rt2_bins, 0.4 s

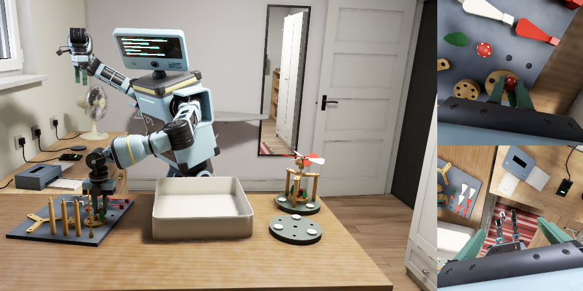R 412 -132 490, 0 0 -100, 0 -100 0, 110. L 503 372 52, 1 1 -100, -84 55 0, 24. Base. Camera 864 1630 666, -56 -78 -27, -82 58 3

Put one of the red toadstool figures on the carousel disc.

0 128 128 128 128 128 128 0 128 128 126 128 128 128 207 128 128 128
